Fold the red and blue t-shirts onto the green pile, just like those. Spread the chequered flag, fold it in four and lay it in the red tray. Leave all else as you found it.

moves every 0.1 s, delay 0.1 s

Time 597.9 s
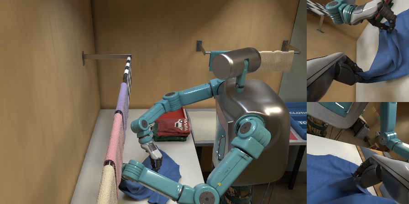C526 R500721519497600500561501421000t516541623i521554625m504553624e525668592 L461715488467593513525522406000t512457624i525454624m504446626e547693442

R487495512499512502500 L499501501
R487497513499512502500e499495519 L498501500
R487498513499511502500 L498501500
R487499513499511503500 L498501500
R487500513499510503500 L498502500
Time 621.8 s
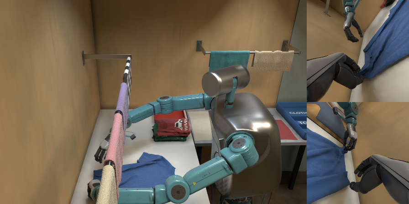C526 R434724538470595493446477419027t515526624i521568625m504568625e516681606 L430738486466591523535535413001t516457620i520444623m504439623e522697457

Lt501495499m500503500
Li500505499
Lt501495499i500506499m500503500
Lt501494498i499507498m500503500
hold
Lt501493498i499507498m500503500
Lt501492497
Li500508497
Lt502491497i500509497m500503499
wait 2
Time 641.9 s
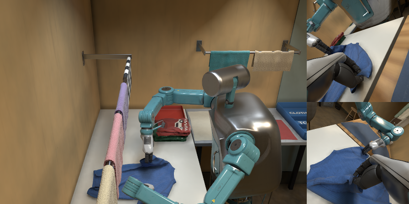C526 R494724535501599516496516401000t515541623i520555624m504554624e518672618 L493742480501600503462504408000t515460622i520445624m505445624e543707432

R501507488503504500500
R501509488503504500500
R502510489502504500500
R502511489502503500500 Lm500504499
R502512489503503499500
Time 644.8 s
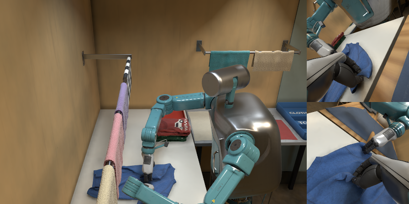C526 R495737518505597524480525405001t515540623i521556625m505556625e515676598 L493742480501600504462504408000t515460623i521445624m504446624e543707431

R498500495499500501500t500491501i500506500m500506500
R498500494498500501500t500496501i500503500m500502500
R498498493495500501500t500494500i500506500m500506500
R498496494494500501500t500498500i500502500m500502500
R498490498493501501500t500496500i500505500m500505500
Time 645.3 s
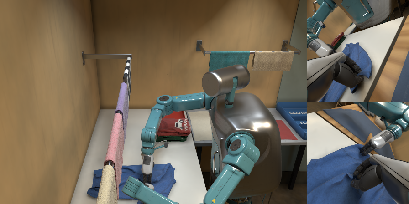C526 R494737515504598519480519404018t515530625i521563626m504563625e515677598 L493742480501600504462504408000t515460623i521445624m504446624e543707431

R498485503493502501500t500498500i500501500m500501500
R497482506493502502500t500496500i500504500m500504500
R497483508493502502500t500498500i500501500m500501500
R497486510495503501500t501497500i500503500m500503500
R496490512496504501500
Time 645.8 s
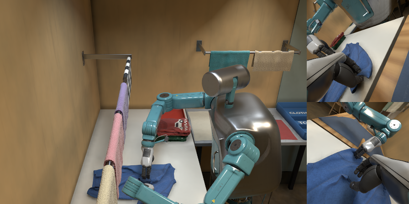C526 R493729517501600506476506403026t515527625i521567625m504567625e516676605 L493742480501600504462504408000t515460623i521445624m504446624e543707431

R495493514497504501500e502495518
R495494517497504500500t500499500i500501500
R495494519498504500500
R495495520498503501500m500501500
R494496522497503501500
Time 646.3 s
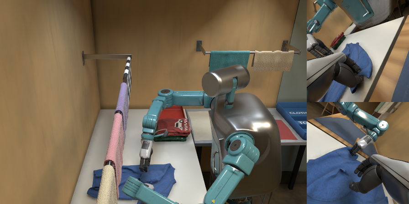C526 R490725525500600501469501405029t515525625i521569625m504569625e517675615 L493742480501600504462504408000t515460623i521445624m504446624e543708431

R493496523497504501500t500499500i500501500
R493497523497504501500
R493497523498503500500
R493498523498503500500
R493498521497504501500
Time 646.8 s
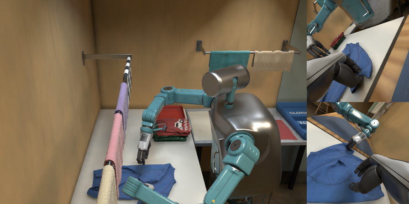C526 R487723538498600496463495407031t515524625i521570626m504570625e523675630 L493742480501600504462504408000t515460623i521445624m504446624e543708431

R493499520497504501500e510499518
R493500520498504501500t500499500m500501500e509498516
R493500519498503501500
R492500519498503501500
R491499519498504501500
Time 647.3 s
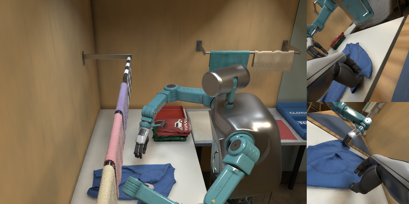C526 R483722549496600491457490410032t515523625i521570626m504571625e528676638 L493742480501600504462504408000t515460623i521445624m504446624e543708431

R491500519498504501500i500501500
R491500519497503501500
R490500519497503501500
R491500518498504501500
R491500516498504501500t500499500
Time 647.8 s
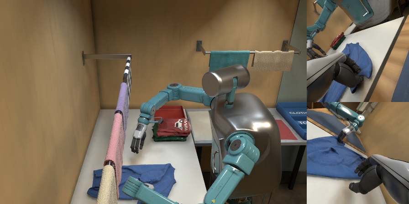C526 R478722558493599487451485414033t515523625i521571626m504571625e533677645 L493742480501600504462504408000t515460623i521445624m504446624e543708431

R492500514498503501500
R493500512499502501500
R495500509
R496501506499501500500
R498501503
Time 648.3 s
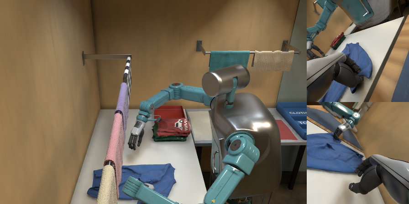C526 R475722564491598485448483416034t515522624i521571626m504571625e535678648 L493742480501600504462504408000t515460623i521445624m504446624e543708431

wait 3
L500501500
L500499500
L500495500500499499500
L500491500
L500487500501498500500
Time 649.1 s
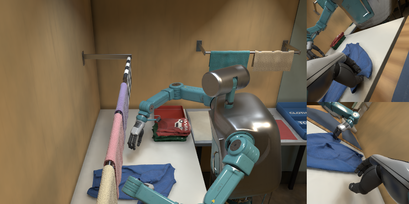C526 R475722564491598485448482416034t515522624i521571626m504571625e536678648 L493742480502600503462504408000t515459623i521445624m504446624e543707431

L500485500502498500500
L499485500502498499500
L499486500501498499500
L499486502500496500500
L499487503499495500500m500504498
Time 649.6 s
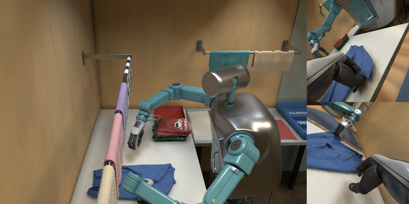C526 R475722564491598485448482416034t515522624i521571626m504571625e536678648 L493734480503600506465506406000t515459623i521445624m504446624e542705431

L499487506499494500500
L499487509499494500500
L499487511498495500500
L499487513498495500500
L498489515499494500500
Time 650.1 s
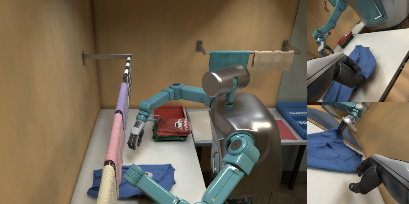C526 R475722564491598485448482416034t515522624i521571626m504571625e536678648 L492727484502600503475504403000t515459623i521445624m504446624e541704431

L498490516499494501500
L498492516498494501500
L499493516498494500500
L498496515498494500500
L498498515498494501500
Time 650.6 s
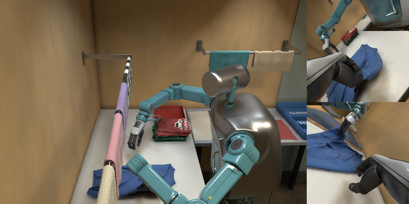C526 R475722564491598485448482416034t515522624i521571626m504571625e536678648 L491722492501600500486500401000t515459623i521445624m504446624e538703433

L498500515497493500500
L498501515497493500500
L498501516497493500500
L498501517496492500500
L498501517496492500500
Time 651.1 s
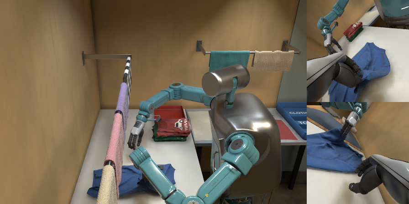C526 R475722564491598485448482416034t515522624i521571626m504571625e536678648 L490722500501600495498495400000t515459623i521445624m504446624e535703437

L498501517496493500500
L497502517496493500500
L497502517496492500500
L497502516496492500500
L498502515496493500500
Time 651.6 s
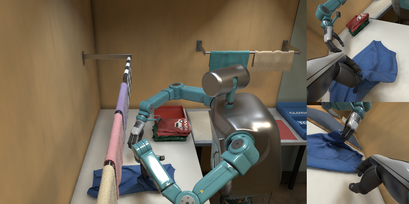C526 R475722564491598485448482416034t515522624i521571626m504571625e536678648 L489723508503599488512487401000t514459623i521445624m504446624e531703444

L498503514497494500500
L498504514497494500500
L498506514497494499500
L498507513497494499500
L497508513498494500500
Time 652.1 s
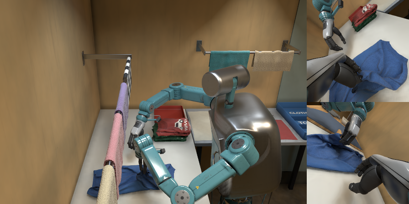C526 R475722564491598485448482416034t515522624i521571626m504571625e536678648 L488725516505598482523481405000t514459623i521445624m504446624e527703450

L498510513498495500500
L498511513498495499500
L498511512497494499500
L498512512497494499500
L498512511498495500500
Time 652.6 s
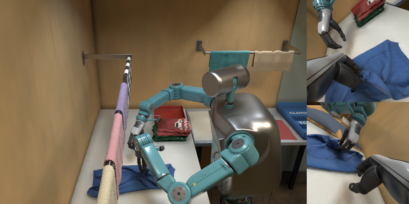C526 R475722564491598485448482416034t515522624i521571626m504571625e536678648 L487730523509597477533475409000t514459623i521445624m504446624e526704458

L498511509498496500500
L498508507498496500500
L499506506
L499505503500498500500
L500503502
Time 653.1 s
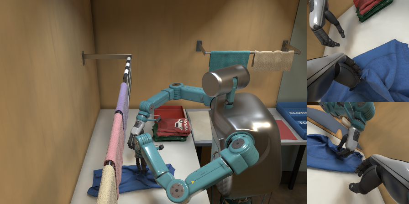C526 R475722564491598485448482416034t515522624i521571626m504571625e536678648 L486735527511596475539473412000t514459623i521445624m504446624e525705461

hold
hold
hold
hold
L501499501499502500500
L503499502499504500500
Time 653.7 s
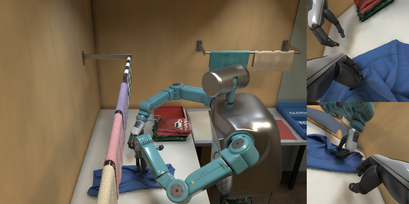C526 R475722564491598485448482416034t515522624i521571626m504571625e536678648 L486736527511596475540473412000t514459623i521445624m504446624e525706461

L505500504500507500500
L506500505500509499500
L507500506500510500500
L507500506500510500500
L507500506500510500500
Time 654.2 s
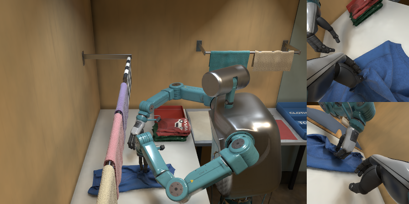C526 R475722564491598485448482416034t515522624i521571626m504571625e536678648 L489735529508596473526472408000t514459623i521445624m504446624e525705462

L506500506500509500500
L505500505500507500500
L503500503500505500500
L502500502500503500500
L501500501
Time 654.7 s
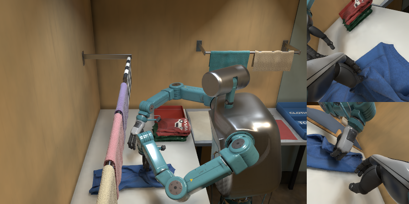C526 R475722564491598485448482416034t515522624i521571626m504571625e536678648 L491735532504596472514472405000t514459623i521445624m504446624e524705464

hold
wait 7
R498500499 L500500501
R495500498 L501500502500501500500t503487495i499509497m500503498
R494500498 L501500503501502500500t502491497i499506498m500501499
R494499498 L502500503501502500500t501500500i500499500m500497500
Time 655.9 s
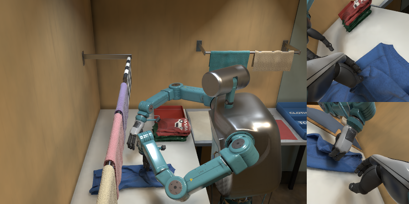C526 R474722564491598485448482416034t515522624i521571626m504571625e535678647 L492735532504596473513472405000t514460623i521445624m504446624e524705465

R494499498 L502501503501502500500t501507502i500495501m500494502
R494500498 L502501503t501507502i500495501m500495501
R494500498 L501501503501501500500t501509502i500494501m500495501
R494500497 L501500505502500500500t500504500i500497500m500498500
R491500496e494498493 L501500508503500500500t500504500i500497500m500497500
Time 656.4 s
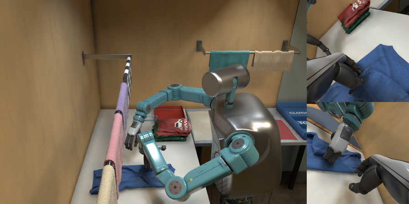C526 R471722563491598485448482416034t515522624i521571626m504571625e533678645 L492736534503597474510474404014t515468625i521439626m504439625e525706465

R488500496e493497492 L501499509504500501500t500501500i500499500
R485500494501502502500 L500498507505499501500t500504500i500496500m500496500
R484500491501504503500 L500495504507498501500t500502500i500498500m500498500
R483500489502506505500 L498486499509496501500t500504500i500496500m500496500
R484500489502508507500 L496478496509495501500t500502500i500498500m500498500
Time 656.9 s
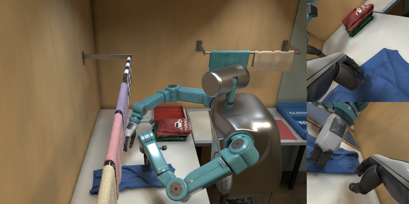C526 R463722559488598486446482418034t515522624i521571626m504571625e529677640 L493734538502599484513484402021t515472625i521435625m504435625e526707465

R486500490501508507500 L495479494507493502500t500503500i500497500m500497500
R489500491501507505500 L494485493505492503500
R490500492501505502500 L492491490504491503500
R491500492500504500500 L489492488503490502500t500501500i500499500m500499500
R492500493500504500500 L487493485502490502500t500501500
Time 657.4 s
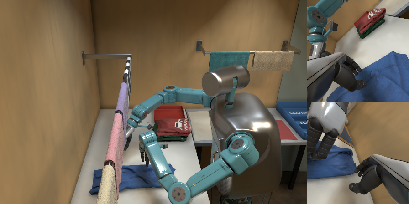C526 R456722555479597491438479424034t515522624i521571626m504571625e526677635 L489726534499600495527495404028t515475625i521432625m504432625e527708459

R492501494500504500500 L486493484502490503500i500499500m500499500
R493500494500503500500 L485495482502490503500t500501500
R493500494500503500500 L484495481501490503500i500499500
R494500494500504500500 L483496480501489503500
R494501494500504500500 L482496480502489503500t500501500m500499500
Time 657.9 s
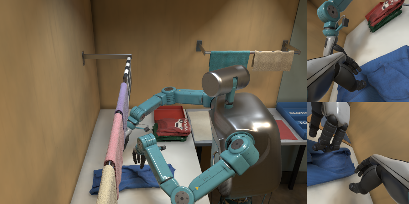C526 R453722551479597492433480429034t515522624i521571626m504571625e523677630 L481722525495600497544500410030t515476624i521430625m504431625e529707453

R494501493500504500500 L482498481502490503500
R494501493500504500500 L482499482502490503500
R494500494500503500500 L482499483502490503500
R494500493500503500500 L482499485501490503500
R493500492500504500500 L482499486501490503500
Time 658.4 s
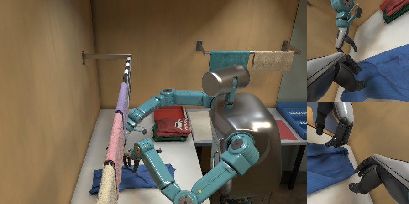C526 R449723548479598493428480434034t515522624i521571626m504571625e521678624 L470721515490600500561506421031t515476624i521430625m504430625e531707448

R493500491501504500500 L482500487502490503500t500501500i500499500
R493500492501504500500e495496487 L483501487502491502500
R493500492501504500500 L482501488501491502500
R493500491501504500500 L481500488501490503500
R493501491501504500500 L481500489501490503500m500499500
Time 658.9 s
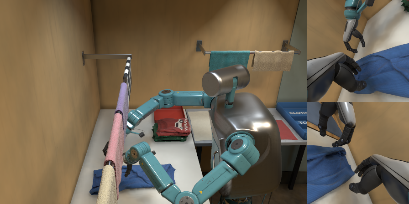C526 R446723544479598496423481438034t515522624i521571626m504571625e519677619 L462722509487599500573510432032t515477624i521429625m504430625e531707447

R493500490500504500500 L481501489501491503500
R493500491500504500500 L481502490501491503500
R494501491501504500500 L481502490502491503500
R494501490501503500500 L481502491502491502500
R495500492501503500500 L483502492501492502500
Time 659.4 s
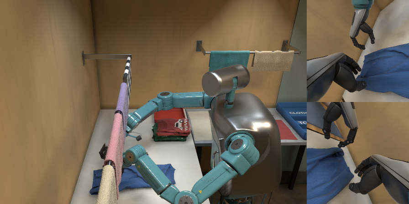C526 R442723539479598499419482444034t515522624i521571626m504571625e517677611 L451722504482598501582516446033t515477624i521429625m504429625e531707448

R496500494 L487502494500494502500
R497500495500502501500 L491502496500496502500
R497500497 L493501497501497501500
R499500498500501500500
hold
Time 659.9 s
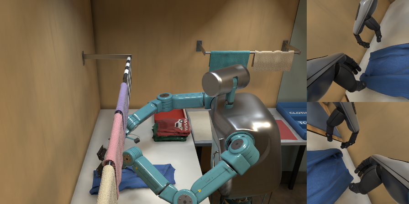C526 R440723536479598500417482447034t515522624i521571626m504571625e516677607 L446723501480598500587518453033t515477624i521429625m504429625e530707450

R500500500
L500500500
hold
L501500500t500501500i500499500m500499500
L504500500500501500500
L508499500500502499500t501503500i500498500m500498500
L511499500499504498500
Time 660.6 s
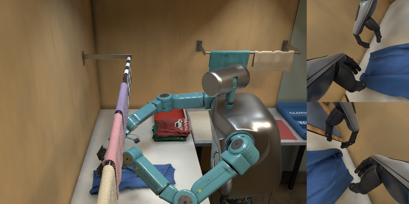C526 R440723536479598500417482447034t515522624i521571626m504571625e516677606 L447723501480598500586518453034t515478624i521428625m504428625e530707450

L515498501499506498500t500504500i500497500m500497500
L519498502500507497500i500497500
L522498502500507497500t500504500i500496500m500496500
L523499502500508497500i500497500
L523499503500508497500t500504500i500496500m500496500
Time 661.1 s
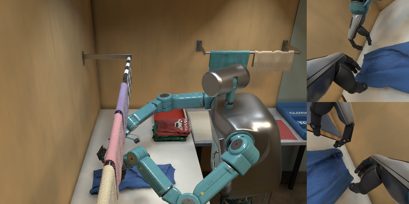C526 R440723536479598500417482447034t515522624i521571626m504571625e516677606 L457722502484599502580514442045t515483624i521423625m504423625e533708445

L522499503500508496500
L522499504500508496500t500504500i500496500m500496500
L522499504500508496500i500497500
L521499504500508497500t500504500i500496500m501496500
L521500505500508497500t500504500i500496500
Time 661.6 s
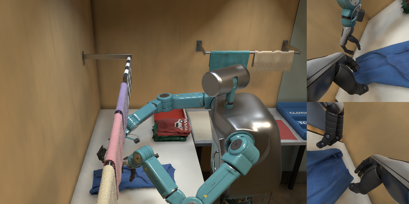C526 R440723536479598500417482447034t515522624i521571626m504571625e516677606 L468721504490599503573510432054t515487624i521419625m504419625e536708442

L521500505500508496500t500504500i500496500m500496500
L520500505500508496500t500504500i500497500m500496500
L520500506500509497500t500504500i500496500m500496500
L520500507499509498500t500504500i500496500m500496500
L520501508499509498500t500505500i500496500m500496500
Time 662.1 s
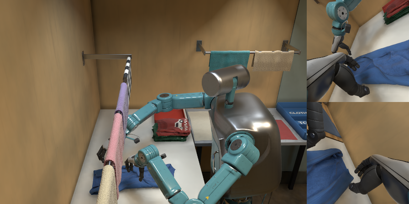C526 R440723536479598500417482447034t515522624i521571626m504571625e516677606 L479722507496600504562506422065t515493624i521413626m504413625e538709439

L520501509499509499500t500505500i500496500m500496500
L520502511499510499500t500505500i500496500m500495500
L520502513499510499500t500504500i500496500m500496500
L520503514499510499500t500505500i500495500m500495500
L519503515499509499500i500496500m500496500
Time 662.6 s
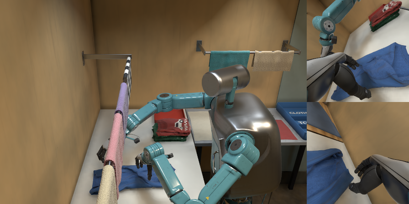C526 R440723536479598500417482447034t515522624i521571626m504571625e516677606 L491723513498600502546503411081t515501625i521406626m504405626e538710440

L519504516499509499500t501505500i500495500m500495500
L518505516499510499500m500496500
L517505514499510499500t500505500i500495500m500495500
L517505514499510499500
L516506513499509500500t500503500i500497500m500497500
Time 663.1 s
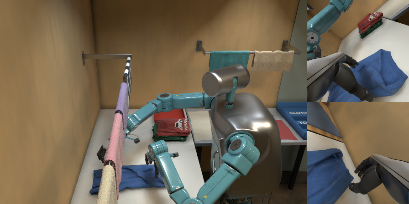C526 R440723536479598500417482447034t515522624i521571626m504571625e516677606 L499725520499600501531501405094t515507624i521398625m504399626e537711443

L515508512499508500500
L514510511500507500500t500501500m500498500
L513513511500507499500
L511514509500506499500t500501500
L509513507500505500500
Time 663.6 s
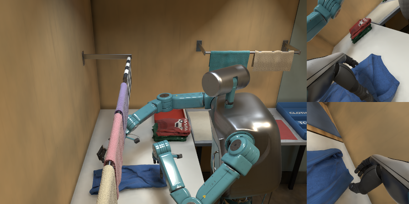C526 R440723536479598500417482447034t515522624i521571626m504571625e516677606 L507730526500600500518500402096t515510624i521398626m504396626e538714446

L507511505i500498499
L505508504500502500500
L503505503
L501502501500501500500i500496499
hold
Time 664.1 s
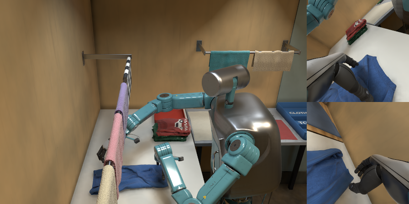C526 R440723536479598500417482447034t515522624i521571626m504571625e516677606 L510734528500600499513500401096t515510624i521400626m504396626e539716447

hold
hold
L500501500
L500504500
L500506500
L499506500
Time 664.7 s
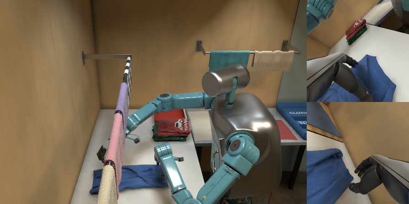C526 R440723536479598500417482447034t515522624i521571626m504571625e516677606 L510735528500600500513500401096t515511624i521396625m504396626e540717447

L499506500
L500506500
L501506500
L500506500
L500506500
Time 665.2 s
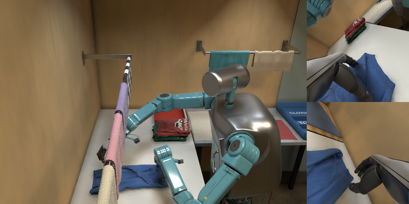C526 R440723536479598500417482447034t515522624i521571626m504571625e516677606 L510738528499600500513500401096t515511624i521396625m504396626e541718446

L500506500
L500506500501500500500
L500506500
L500506500
L500506500
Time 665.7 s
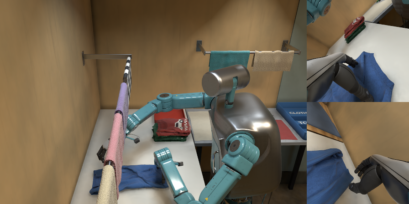C526 R440723536479598500417482447034t515522624i521571626m504571625e516677606 L510741528500600501513501401096t515511624i521396625m504396626e543719446

L500505500
L500500500
hold
Lt500499500
hold
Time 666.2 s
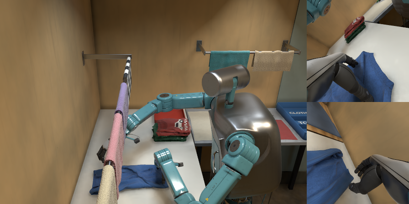C526 R440723536479598500417482447034t515522624i521571626m504571625e516677606 L510742528499600501513501401096t515511623i521396625m504396625e543719446

hold
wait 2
L501501500
L503501500
L506501500499500499500m500499499
L508501501
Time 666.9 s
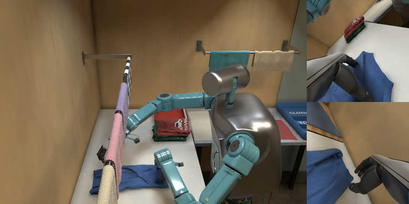C526 R440723536479598500417482447034t515522624i521571626m504571625e516677606 L510742528499600501513501401096t515510623i521396625m504396625e543719446

L509502502
L510501502
L511501501m501501501
L512502501
L511502501
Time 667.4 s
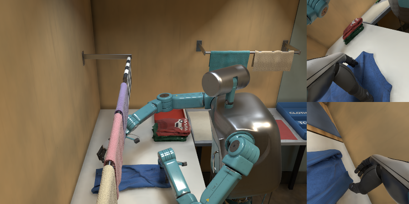C526 R440723536479598500417482447034t515522624i521571626m504571625e516677606 L515742529500600500513500401096t515510623i521396625m504395624e545720445

L511501502
L511502502499501499500m501502501
L512502502
L512502501
L512502501
